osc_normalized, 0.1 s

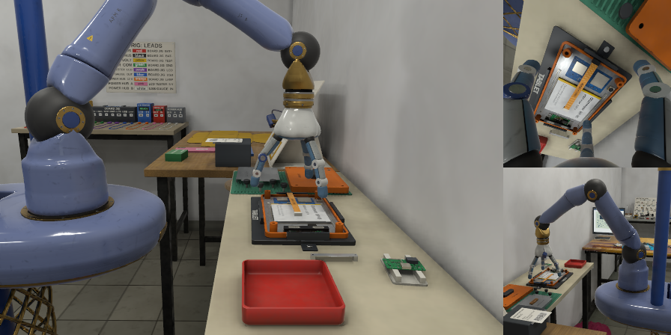R 497 50 859, 0 0 -100, 100 2 0, 142, tips 0 -82 146, 71 41 147, -71 41 147. Base. Camera 398 -673 1047, 1 98 -22, 100 -1 1

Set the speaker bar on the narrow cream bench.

[0.002, -0.035, -0.001, 0.000, 0.000, 0.082, -0.76, 0.000, 0.018, -0.001, -0.020, -0.013, -0.001, 0.020, -0.013, -0.001, 0.000, 0.000, 0.000]
